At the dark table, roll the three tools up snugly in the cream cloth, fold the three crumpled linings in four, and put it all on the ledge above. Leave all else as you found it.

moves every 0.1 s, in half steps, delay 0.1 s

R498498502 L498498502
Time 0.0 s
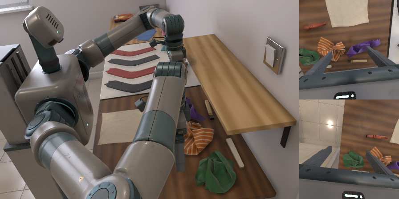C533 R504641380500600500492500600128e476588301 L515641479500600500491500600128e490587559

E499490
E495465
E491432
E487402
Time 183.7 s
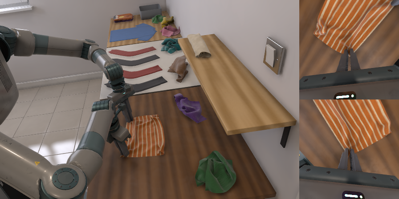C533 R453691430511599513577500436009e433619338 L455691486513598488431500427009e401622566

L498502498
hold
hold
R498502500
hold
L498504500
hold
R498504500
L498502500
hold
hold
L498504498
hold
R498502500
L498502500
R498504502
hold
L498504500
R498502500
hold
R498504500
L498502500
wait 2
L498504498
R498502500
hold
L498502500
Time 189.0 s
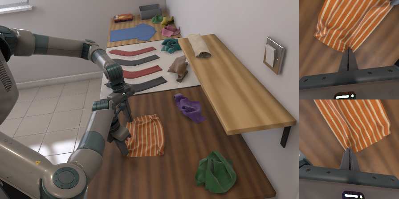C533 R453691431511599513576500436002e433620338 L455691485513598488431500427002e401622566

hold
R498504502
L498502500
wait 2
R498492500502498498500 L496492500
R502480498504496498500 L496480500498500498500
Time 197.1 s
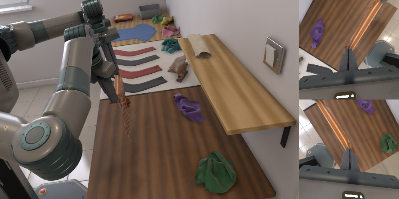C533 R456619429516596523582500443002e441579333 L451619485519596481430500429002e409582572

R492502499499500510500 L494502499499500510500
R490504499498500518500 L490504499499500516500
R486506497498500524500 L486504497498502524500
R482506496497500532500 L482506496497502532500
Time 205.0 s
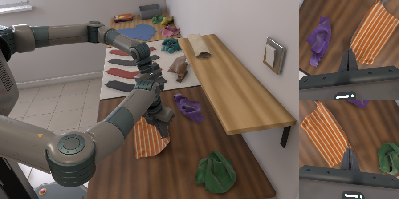C533 R496672433516596522582500442002e442601345 L491672488520596481430500429002e417597560

R440528493 L440528495
R440524495 L442524495
R442522495 L442522495
R442522495 L442522495
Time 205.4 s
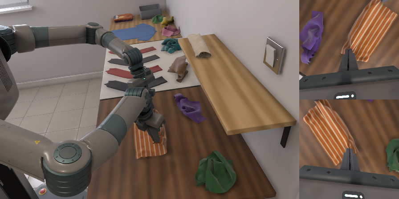C533 R487677432516596522582500442002e440603340 L482677487520596481430501429002e413600564

R444522493 L442522495
R444522495 L446522495
R448524493 L448526495
R452528496 L452528496
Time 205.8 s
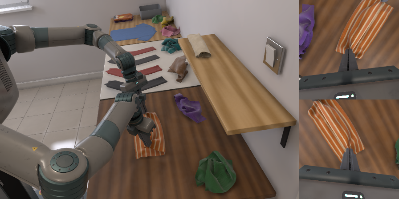C533 R478681432516596522582500442002e438606337 L473681487520596481430501429002e410602567

R460530496 L460528496
R468526497 L468526497
R476520498 L476522498
R482514496 L484514499
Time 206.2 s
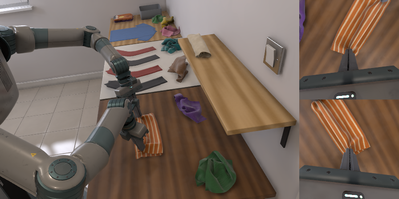C533 R471685431516596522582500442002e436610335 L466686486520596481430500429002e407606569

hold
hold
hold
hold
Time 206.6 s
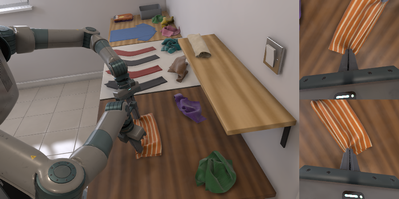C533 R469687431516596522582500443002e435611335 L465688486520596481430500429002e406607569

R496500500 L494500499
R492502499 L488502499
R488504499 L484504499
R486504499 L484504499
R486504497 L484504499
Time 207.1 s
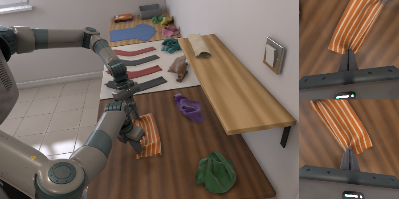C533 R468688431516596522582500442002e435611335 L463688486520596481430501429002e406607570

R486504497 L484504499
L488504499
hold
hold
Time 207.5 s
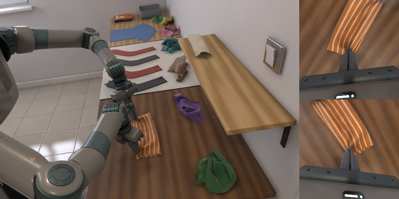C533 R466689431516596522582500442002e434612334 L461689485520596481430500429002e405608570

hold
hold
R496498496502500500514 L496498504500502500514
R495498490502500498524 L493498509500502502524
R491494485 L491494513
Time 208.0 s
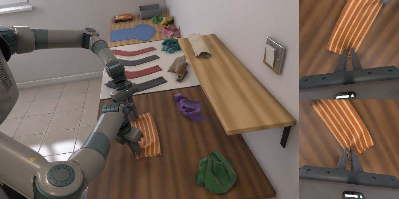C533 R466689430516596523582500442025e434612334 L461689486520596481429500429026e405608570

R489486485500498500504 L488486519500500500504e493484513
R489466485 L484466523500500500500
R491448485500500500506e505466486 L481448528500502500500
R495444490498508500500 L481442534498508500500
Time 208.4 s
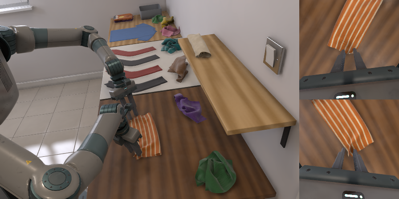C533 R465687428516596523582500443030e433611331 L459687488519596481429500430030e403606573

R497450494498514502506 L482446539496514498500
R498458500495520506500 L484452543494520497500
R502462502495522506506 L486458545494522495503
R502466504493524505500 L486460547494524495500
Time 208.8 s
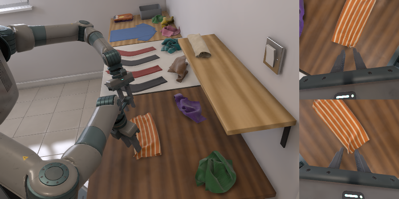C533 R465678427516597520577500437048e435606330 L456678496519596477424499435030e397600579

R504468504493524505506 L486462549494524495500
R507470509495526506500 L487466551494526495500
R509476511495526506504 L489470553494526495500
R509482513495522506500 L491476551494522497500
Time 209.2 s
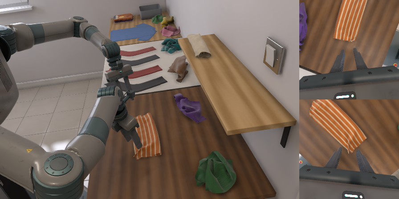C533 R466673428516598515568501426058e437604334 L455672504518594471415500447033e389595586

R509488513496518504500 L492480545494518497500
R507492513496514504500 L495486536496514498500
R505494509498512502500 L496490526498512498500
R503496506 L497494516
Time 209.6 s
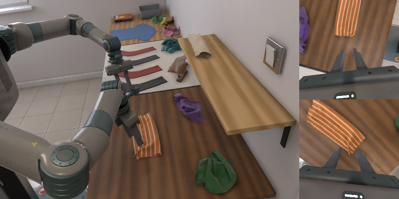C533 R467671430514598511560500420058e440603339 L454669511516593467410500456033e382593591

R502498502500504500503
hold
hold
R498498498
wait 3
R501498506500504500500
R505498516500508502500
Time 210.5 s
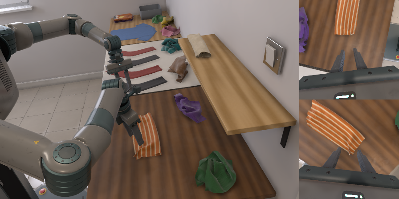C533 R468671431514598510558500418061e440603341 L453669513515593466409500458033e381592592

R507500533498512504500
R510502545497516506500
R513504555497522508500
R515508562497526510500
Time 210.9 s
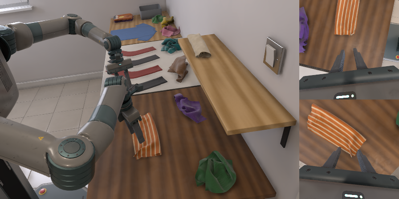C533 R469672435513599509553501415061e442604346 L453669513515593467409500458033e381592592

R512512565495528512500
R512516563495530512500
R511518559495530510500
R509522555495530510500
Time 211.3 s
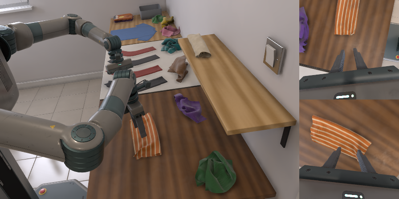C533 R472674446508600505539501408061e445605360 L453669513515593467409500458033e381592592

R506526549495530510500
R504530547497530510500
R503532538497524508500
R501534530498516504500
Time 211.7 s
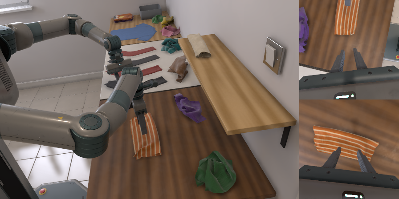C533 R473678455502600501523500403061e446608373 L453669513515593466409500458033e381592592

R500534520
R501530514
R499520508
R498510502502500500500
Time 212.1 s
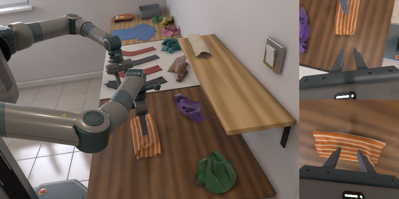C533 R474684459500600499516499401061e445611379 L453669513515593466409500458033e381592592

hold
hold
hold
R500504500
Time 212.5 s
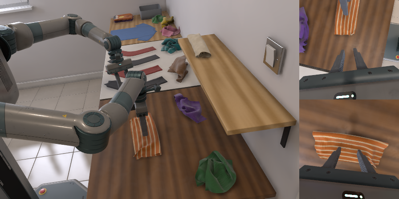C533 R474685460500600500516500401061e445611379 L453669513515593466409500458033e381592592

R500510500
R502516498
R502518498
R502518498
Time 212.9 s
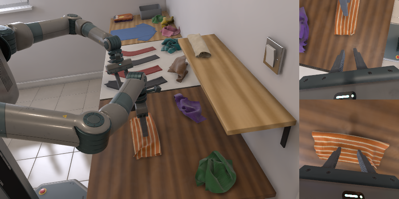C533 R474687460500600500516500401061e444612380 L453669513515593466409500458033e381592592

R502518498
R500512498
hold
hold
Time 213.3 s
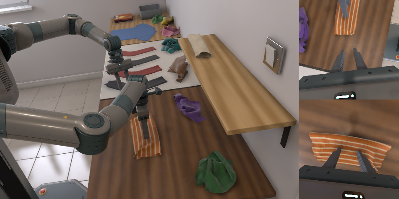C533 R474690460500600500516500401061e444614380 L453669513515593466409500458033e381592592

hold
hold
R498502498
R498504498
R498506498
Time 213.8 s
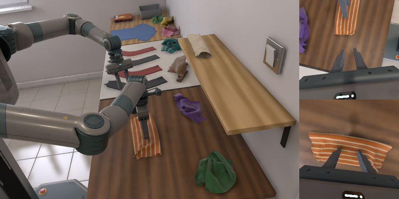C533 R474690460500600500516500401061e444614380 L453669513515593466409500458033e381592592

R498508498500500498497
R498508498
R498508498500500500496
hold
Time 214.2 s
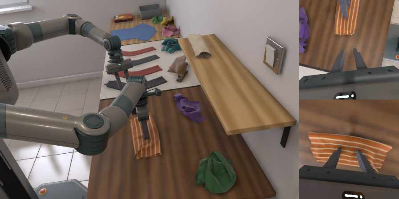C533 R475691460501600500516500401054e444614380 L453669513515593466409500458033e381592592

R498508498500500500493
R498506498
R498506498500500500494
hold
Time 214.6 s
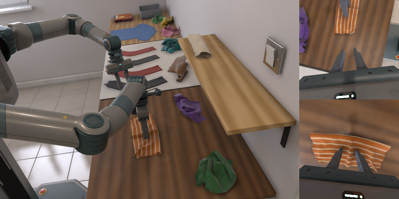C533 R475691460501600500516500401041e444614381 L453669513515593466409500458033e381592592

R498506498502500500493
hold
R496504498500500500494
hold
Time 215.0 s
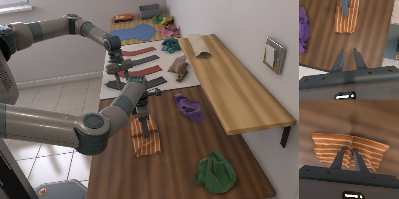C533 R475691460500600500516500401029e444614381 L453669513515593466409500458033e381592592

R496506498500500500494
hold
R496506498500500500494
hold
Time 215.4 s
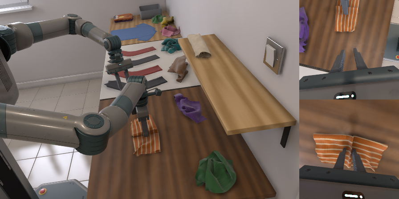C533 R475691460501600500516500401018e444614381 L453669513515593466409500458033e381592592

R498506498500500500493
hold
R498506496500500500496
hold
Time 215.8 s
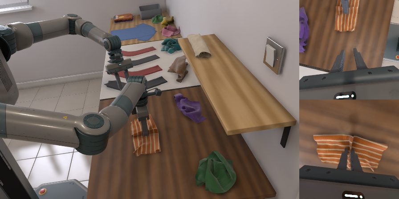C533 R475691460501600500516500401006e444614381 L453669513515593466409500458033e381592592

R496506498500500500495
hold
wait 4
R498492498
R496482498500498502500
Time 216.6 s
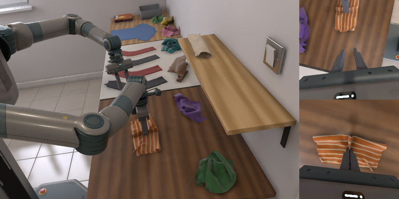C533 R475691460501600500516500401002e444614381 L453669513515593466409500458033e381592592

R498464498500494502500
R498444498500492500500
R498424496502490500500
R498412496502488500500
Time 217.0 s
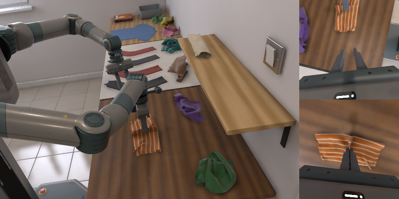C533 R475687460500600500518500402002e445612380 L454669513515593466409500458033e381592592

R499410494500486502500
R498414496500484502500
R498422496500480502500
R498430496500478500500
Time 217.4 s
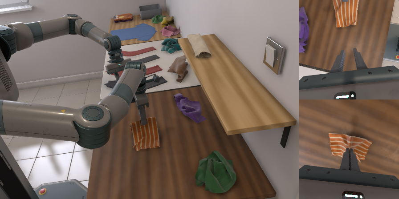C533 R475673459500600500525500403002e447604378 L453669513515593466409500458033e381592592

R501436492500472500500
R499438492500470500500
R501440492500468500500
R501440492500468500500
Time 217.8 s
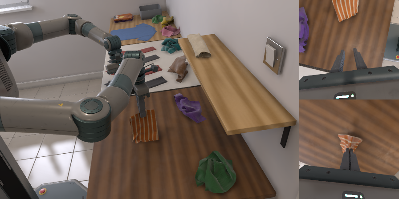C533 R475662459500600500539501408002e449598377 L453669513515593466409500458033e381592592

R501442490500466500500
R501442490500466500500
R501446488500466500500
R503446488500466500500
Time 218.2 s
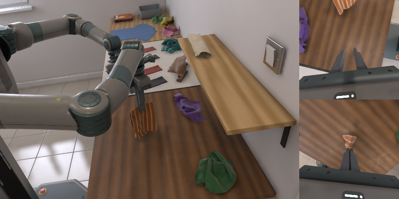C533 R475653457499600500555501417002e450592376 L453669513515593466409500458033e381592592

R503450488500466500500
R503452488500466500500
R503454486500468500500
R501456486500468500500
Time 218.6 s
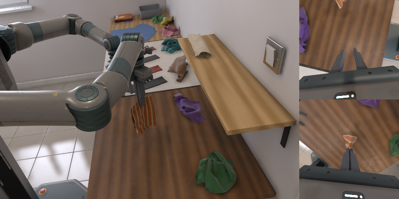C533 R476644456499600500570500429002e450586375 L453669513515593466409500458033e381592592

R503458484502468500500
R503464484502466500500
R506468482500466500500
R506470482500466500500
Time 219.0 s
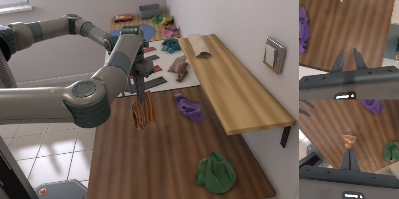C533 R477638454499600501582501443002e451582373 L453669513515593466409500458033e381592592

R506474482500466500500
R504480482500468500500
R503484484500470500500
R503488486500474500500
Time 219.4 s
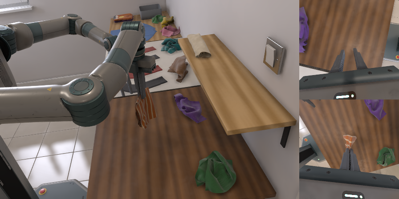C533 R478634451499600500592501460002e451580372 L453669513515593466409500458033e381592592

R503492488500480500500
R503496490500486498500
R501496492
hold
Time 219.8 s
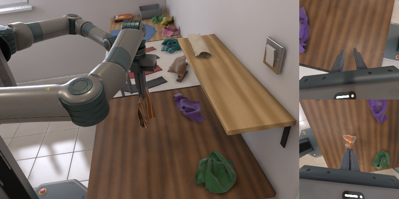C533 R479633450499600500596501472002e451579370 L453669513515593466409500458033e381592592

R498498496500498500500
hold
hold
hold
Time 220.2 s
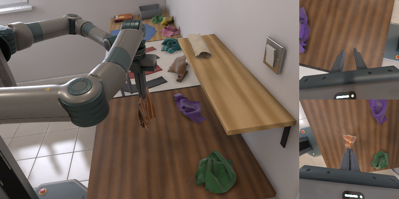C533 R479632449499600500596501474002e450579370 L453669513515593466409500458033e381592592

R498496498
R500486500500498496500
R504474500501496494500
R508456503501492488500
R514442505499490484500
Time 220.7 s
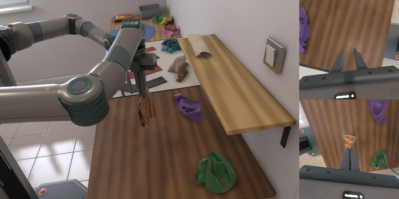C533 R479631449501600500597499474002e451578370 L453669513515593466409500458033e381592592

R521426508500488478500
R527412510500486474500
R533408513501486472500
R539406514499484472500
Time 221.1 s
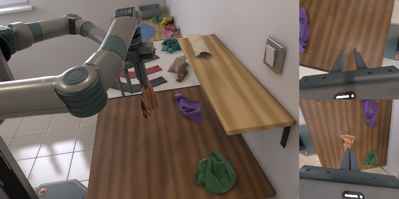C533 R483621451511599500597489481002e450571371 L453669513515593466409500458033e381592592

R543410514499484472500
R547412514499484470500
R549418514499484470500
R551420515499484470500
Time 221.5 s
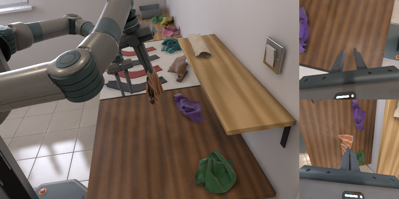C533 R490606453527596501596474489002e450561372 L453669513515593466409500458033e381592592

R553424515499486470500
R557426515499488468500
R560426519499490466500
R566426522499492464500
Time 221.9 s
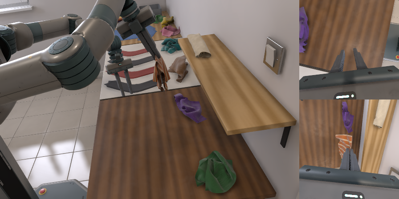C533 R499593456542591503591458497002e448554374 L453669513515593466409500458033e381592592

R572426523499492464500
R576430523499492464500
R581438519497492464500
R583448517499492464500
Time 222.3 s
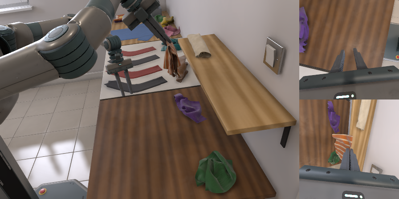C533 R511582460559581505581441502002e447548378 L453669513515593466409500458033e381592592

R585466514499494468500
R587480512499496472500
R588490508500498476500
R590496506502498480500
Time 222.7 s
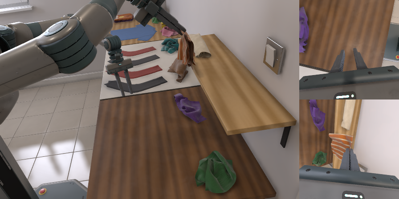C533 R523576463571570506570429505002e447547381 L453669513515593466409500458033e381592592

R590502506502498482500
R592504504501500484500
R596508505501500484500
R596512507501500486500
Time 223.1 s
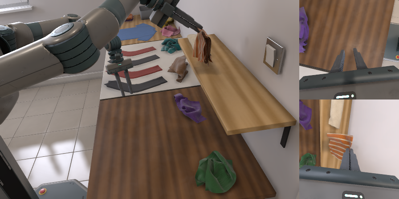C533 R540576465578562507561421506002e447550386 L453669513515593466409500458033e381592592

R588516506501500486500
R576518505503500488500
R560516503503500490500
R544514500503500492500
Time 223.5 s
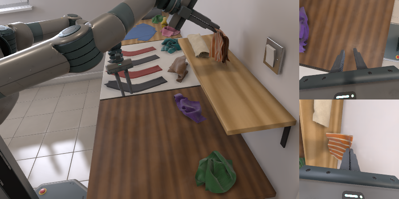C533 R555578467583556507556417505002e447555395 L454669513515593466409500458033e381592592

R524508498
hold
R500500496500500498500
hold
